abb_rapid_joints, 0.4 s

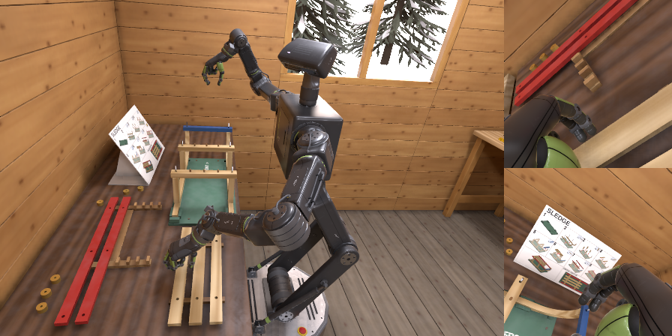R joints 83 77 -28 114 84 -114 38, 360 -403 479, 0 0 -100, 98 -18 0, 34, tips 15 22 125, 24 71 126, 6 72 126, -10 40 66, -22 39 60. L joints 66 65 -103 111 23 -46 80, 452 290 33, 1 1 -100, -100 0 -1, 39, tips 15 -20 125, 24 -74 125, 6 -74 125, -10 -40 66, -21 -39 59. Torso joints 460. Base. Camera 348 1046 831, -12 -87 -48, -99 10 7
T_ROB_R: MoveAbsJ [82.7,77.3,-27.7,114.3,83.9,-114.1,38.0], vmax, fine, tool0;
T_ROB_R: g_MoveTo 34.2;
T_ROB_R: Set_thumb [15.2,22.2,124.7];
T_ROB_R: Set_index [24.1,71.1,125.9];
T_ROB_R: Set_middle [6.0,71.6,125.5];
T_ROB_R: Set_ring [-9.9,40.0,65.9];
T_ROB_R: Set_little [-21.5,38.8,59.8];
T_ROB_L: MoveAbsJ [66.1,64.7,-103.4,110.8,22.6,-46.5,79.6], vmax, fine, tool0;
T_ROB_L: g_MoveTo 39.0;
T_ROB_L: Set_thumb [15.2,-19.8,124.6];
T_ROB_L: Set_index [23.7,-73.8,125.5];
T_ROB_L: Set_middle [6.0,-73.7,125.4];
T_ROB_L: Set_ring [-9.8,-39.8,65.8];
T_ROB_L: Set_little [-20.9,-39.5,59.3];
Set_torso [460.1];
Set_base [0.0,0.0,0.0];

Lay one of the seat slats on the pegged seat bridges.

T_ROB_R: MoveAbsJ [83.0,77.1,-27.7,114.1,83.9,-114.4,37.9], vmax, fine, tool0;
T_ROB_R: g_MoveTo 34.6;
T_ROB_R: Set_thumb [15.2,22.0,124.7];
T_ROB_R: Set_index [24.1,71.5,125.9];
T_ROB_R: Set_middle [5.9,71.3,125.6];
T_ROB_R: Set_ring [-9.9,39.9,65.9];
T_ROB_R: Set_little [-21.1,38.7,59.3];
T_ROB_L: MoveAbsJ [66.8,63.8,-105.7,109.7,21.0,-45.5,81.8], vmax, fine, tool0;
T_ROB_L: g_MoveTo 39.3;
T_ROB_L: Set_thumb [15.3,-19.5,124.6];
T_ROB_L: Set_index [23.4,-73.9,125.5];
T_ROB_L: Set_middle [6.0,-73.9,125.4];
T_ROB_L: Set_ring [-9.9,-40.2,65.2];
T_ROB_L: Set_little [-20.7,-39.5,59.3];
Set_torso [459.1];
